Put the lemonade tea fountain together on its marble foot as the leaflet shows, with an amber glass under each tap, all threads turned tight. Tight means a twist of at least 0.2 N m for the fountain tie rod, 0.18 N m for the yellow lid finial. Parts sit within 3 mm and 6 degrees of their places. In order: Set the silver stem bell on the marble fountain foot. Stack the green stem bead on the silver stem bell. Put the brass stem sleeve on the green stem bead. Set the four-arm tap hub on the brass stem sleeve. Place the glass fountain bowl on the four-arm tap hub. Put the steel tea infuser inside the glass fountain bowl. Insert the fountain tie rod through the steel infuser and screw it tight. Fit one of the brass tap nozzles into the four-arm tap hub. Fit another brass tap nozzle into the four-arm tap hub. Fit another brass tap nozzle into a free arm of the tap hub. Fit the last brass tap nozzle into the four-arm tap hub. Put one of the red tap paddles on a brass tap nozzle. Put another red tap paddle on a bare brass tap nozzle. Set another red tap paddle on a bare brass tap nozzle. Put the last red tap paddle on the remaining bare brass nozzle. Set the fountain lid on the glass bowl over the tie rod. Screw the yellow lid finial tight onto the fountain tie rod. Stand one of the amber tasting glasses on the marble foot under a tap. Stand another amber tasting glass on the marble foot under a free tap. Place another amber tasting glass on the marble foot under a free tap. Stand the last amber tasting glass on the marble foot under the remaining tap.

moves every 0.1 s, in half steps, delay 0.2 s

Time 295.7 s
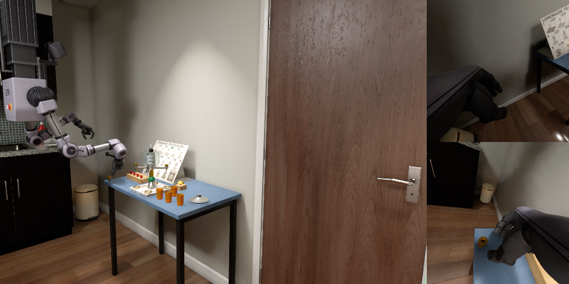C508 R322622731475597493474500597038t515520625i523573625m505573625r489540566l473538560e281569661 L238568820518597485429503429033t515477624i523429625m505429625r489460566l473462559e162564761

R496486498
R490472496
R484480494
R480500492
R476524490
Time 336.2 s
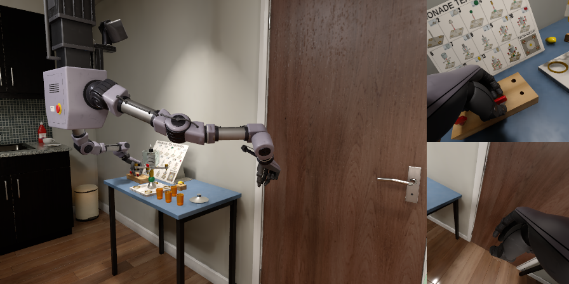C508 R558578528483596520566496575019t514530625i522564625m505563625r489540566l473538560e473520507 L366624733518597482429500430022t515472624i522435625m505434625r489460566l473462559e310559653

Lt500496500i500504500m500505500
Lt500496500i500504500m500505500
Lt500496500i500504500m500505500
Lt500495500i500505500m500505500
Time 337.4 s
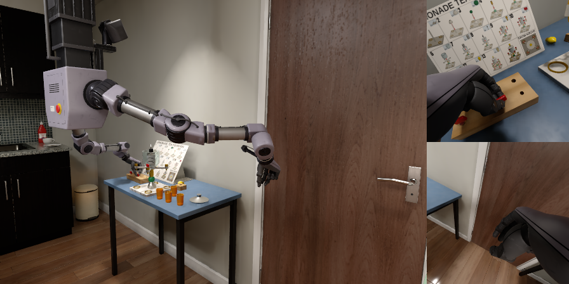C508 R558578528483596520566496575019t514530625i522564625m505563625r489540566l473538560e473520507 L366624733518597482429500430002t515461624i521443625m505445625r489460564l473462557e310560653

L508444474r500500497l500500498
L514442452r500499497l500499498
L518438434500502498500
L519436422r500499498l500499498
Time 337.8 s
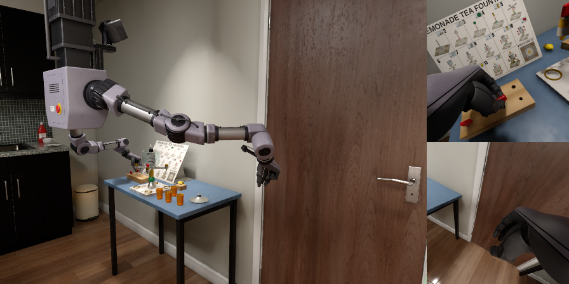C508 R558579528483596520566496575019t514530625i522564625m505563625r489540566l473538560e473520507 L367613730518597482429501430002t515461624i521443625m505446625r489460560l473462554e303561648

L519434420500502498500
L521434420r500499498l500499498
L521432418500502498500
L523432418
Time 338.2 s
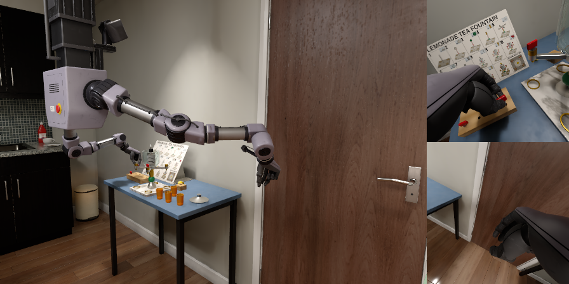C508 R558578528483596520566496575019t514530625i522564625m505563625r489540566l473538560e473520507 L370601716519597483428502430002t515461624i521444625m505446625r488459558l473461553e297564641

L521434420
L521438420500502498500
L521446422
L519466428
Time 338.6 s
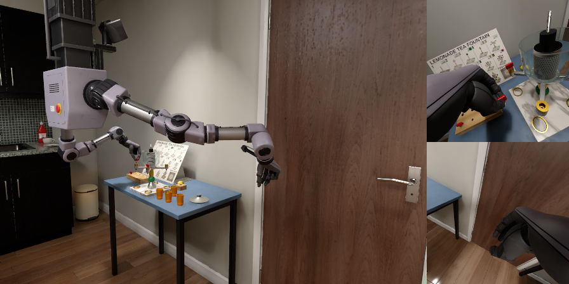C508 R558579528483596520566496575019t514530625i522564625m505563625r489540566l473538560e473520507 L375587699519597484428503431002t515461624i521444625m505446625r488458556l472460551e297568632

L518490438
L512510458
L506522478
L502516496
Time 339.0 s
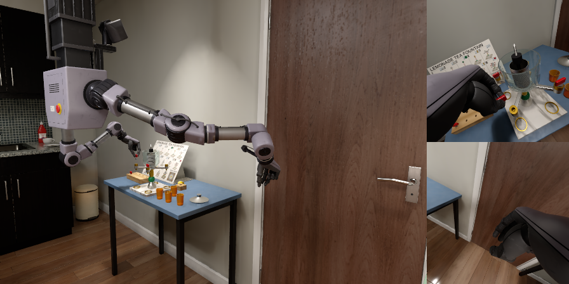C508 R558578528483596520566496575019t514530625i522564625m505563625r489540566l473538560e473520507 L379579684520597484428504431002t515461624i521444625m505446625r488458556l472460551e306572620

L502508500
hold
Lt501485494r500499500l500499499
hold
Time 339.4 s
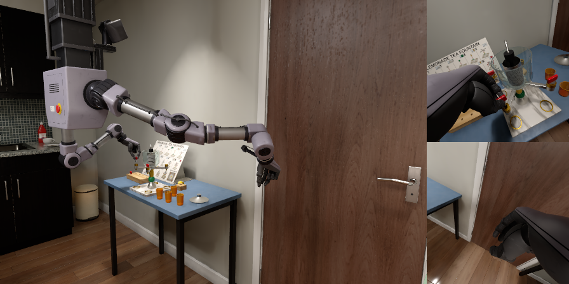C508 R558579528483596520566496575019t514530625i522564625m505563625r489540566l473538560e473520507 L379582681520597484427503431002t515461624i521444625m505446625r488458556l472460551e308573615

hold
hold
L498502500500502498500
L498506500502504498500
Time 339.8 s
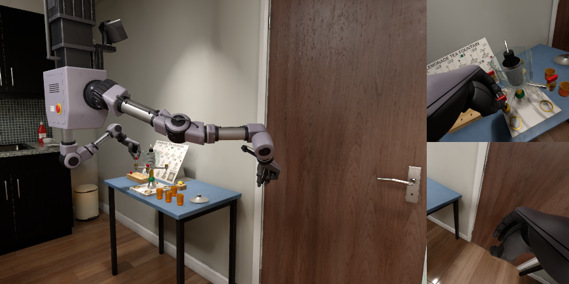C508 R558578528483596520566496575019t514530625i522564625m505563625r489540566l473538560e473520507 L379582681520597484427503431002t515462624i521444625m505446625r488457556l472460550e308573615

L496510500502506500500
L498512500500506500500
L498512502
L500512502
